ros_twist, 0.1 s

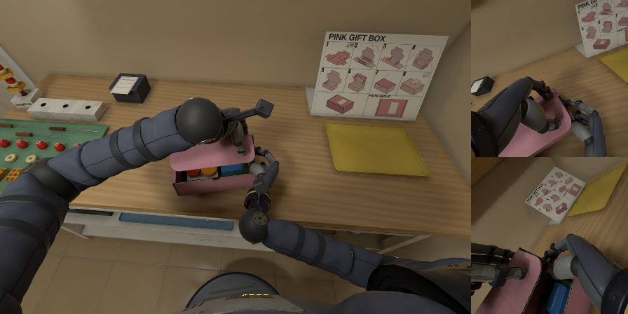R 478 -111 117, 94 32 -15, 31 -95 -9, 0, tips 17 41 124, 25 54 124, 8 55 124, -10 43 56, -22 42 51. L 466 -77 190, -2 -32 -95, -99 12 -2, 51, tips 15 -14 125, 24 -79 126, 6 -80 125, -10 -40 66, -21 -39 59. Base. Head -8 54. Camera 122 -10 602, 58 -8 -81, -14 -99 0

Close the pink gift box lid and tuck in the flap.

right_twist: {linear: {x: 0.000, y: 0.000, z: 0.000}, angular: {x: 0.00, y: 0.00, z: 0.00}}
right_gripper: {position: 0.000}
right_thumb: {thumb_x: 0.000, thumb_y: 0.000, thumb_z: 0.000}
right_index: {index_x: 0.000, index_y: 0.000, index_z: 0.000}
right_middle: {middle_x: 0.000, middle_y: 0.000, middle_z: 0.000}
right_ring: {ring_x: 0.000, ring_y: 0.000, ring_z: 0.000}
right_little: {little_x: 0.000, little_y: 0.000, little_z: 0.000}
left_twist: {linear: {x: 0.000, y: 0.000, z: 0.000}, angular: {x: 0.00, y: 0.00, z: 0.00}}
left_gripper: {position: 0.050}
left_thumb: {thumb_x: 0.000, thumb_y: 0.000, thumb_z: 0.000}
left_index: {index_x: 0.000, index_y: 0.000, index_z: 0.000}
left_middle: {middle_x: 0.000, middle_y: 0.000, middle_z: 0.000}
left_ring: {ring_x: 0.000, ring_y: 0.000, ring_z: 0.000}
left_little: {little_x: 0.000, little_y: 0.000, little_z: 0.000}
cmd_vel: {linear: {x: 0.000, y: 0.000}, angular: {z: 0.00}}
head: {pan: 0.00, tilt: 0.00}
